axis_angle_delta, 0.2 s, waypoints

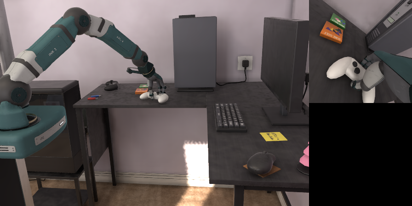R 430 586 771, 3 -2 -100, 50 86 0, 46, tips 15 16 124, 21 77 125, 4 78 125. Camera 667 -804 1175, -17 94 -30, 99 16 -5

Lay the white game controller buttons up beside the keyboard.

position: 0.1 -0.1 1.2; rotation: -0.84 -0.19 -0.50 0.1; gripper: 3.1; thumb: 0.2 2.7 -0.6; index: 0.0 -1.8 -0.3; middle: 0.0 -1.0 -0.2
